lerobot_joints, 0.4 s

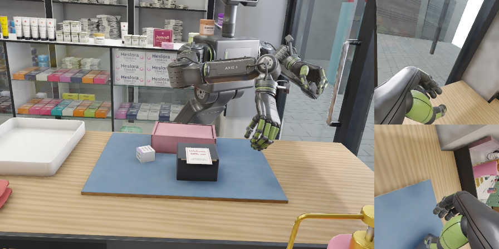R joints 86 45 -74 78 53 -95 27, 580 -372 988, -28 -36 -89, 96 -18 -22, 45, tips 15 17 125, 21 77 125, 4 77 125, -12 78 121, -28 80 109. L joints 66 14 -58 120 8 -102 121, 521 -24 1102, 59 -59 -55, -76 -64 -13, 20, tips 15 -29 125, 21 -65 126, 4 -64 125, -13 -65 121, -27 -66 109. Torso joints 386. Base. Camera 1166 -1060 1357, -75 56 -35, 58 81 6
{"right_j1.pos": 85.9, "right_j2.pos": 45.3, "right_j3.pos": -73.8, "right_j4.pos": 78.5, "right_j5.pos": 52.6, "right_j6.pos": -95.1, "right_j7.pos": 27.5, "right_grip.pos": 47, "right_thumb_x.pos": 15.3, "right_thumb_y.pos": 16.7, "right_thumb_z.pos": 124.6, "right_index_x.pos": 20.7, "right_index_y.pos": 76.7, "right_index_z.pos": 125.2, "right_middle_x.pos": 4.2, "right_middle_y.pos": 76.8, "right_middle_z.pos": 125.5, "right_ring_x.pos": -12.3, "right_ring_y.pos": 77.7, "right_ring_z.pos": 121.3, "right_little_x.pos": -27.7, "right_little_y.pos": 80.0, "right_little_z.pos": 109.4, "left_j1.pos": 66.0, "left_j2.pos": 14.3, "left_j3.pos": -57.6, "left_j4.pos": 120.5, "left_j5.pos": 8.1, "left_j6.pos": -102.1, "left_j7.pos": 121.1, "left_grip.pos": 21, "left_thumb_x.pos": 15.2, "left_thumb_y.pos": -29.2, "left_thumb_z.pos": 124.6, "left_index_x.pos": 20.9, "left_index_y.pos": -64.6, "left_index_z.pos": 125.6, "left_middle_x.pos": 4.4, "left_middle_y.pos": -63.8, "left_middle_z.pos": 125.3, "left_ring_x.pos": -12.7, "left_ring_y.pos": -64.6, "left_ring_z.pos": 121.4, "left_little_x.pos": -27.5, "left_little_y.pos": -66.5, "left_little_z.pos": 109.4, "t1.pos": 385.8, "forward.pos": 0.0, "left.pos": 0.0, "turn_left.pos": 0.0}

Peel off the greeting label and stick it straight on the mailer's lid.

{"right_j1.pos": 89.3, "right_j2.pos": 40.8, "right_j3.pos": -80.7, "right_j4.pos": 59.7, "right_j5.pos": 50.3, "right_j6.pos": -92.2, "right_j7.pos": 4.5, "right_grip.pos": 48, "right_thumb_x.pos": 15.4, "right_thumb_y.pos": 15.8, "right_thumb_z.pos": 124.7, "right_index_x.pos": 20.7, "right_index_y.pos": 77.1, "right_index_z.pos": 125.1, "right_middle_x.pos": 4.2, "right_middle_y.pos": 76.7, "right_middle_z.pos": 125.1, "right_ring_x.pos": -12.3, "right_ring_y.pos": 77.5, "right_ring_z.pos": 121.3, "right_little_x.pos": -27.6, "right_little_y.pos": 80.2, "right_little_z.pos": 109.5, "left_j1.pos": 65.9, "left_j2.pos": 14.4, "left_j3.pos": -57.7, "left_j4.pos": 120.5, "left_j5.pos": 8.0, "left_j6.pos": -102.0, "left_j7.pos": 121.2, "left_grip.pos": 21, "left_thumb_x.pos": 15.2, "left_thumb_y.pos": -29.3, "left_thumb_z.pos": 124.6, "left_index_x.pos": 21.4, "left_index_y.pos": -64.3, "left_index_z.pos": 125.3, "left_middle_x.pos": 4.4, "left_middle_y.pos": -63.9, "left_middle_z.pos": 125.3, "left_ring_x.pos": -12.7, "left_ring_y.pos": -64.8, "left_ring_z.pos": 121.5, "left_little_x.pos": -27.3, "left_little_y.pos": -66.2, "left_little_z.pos": 109.4, "t1.pos": 386.8, "forward.pos": -0.1, "left.pos": -0.1, "turn_left.pos": 0.0}
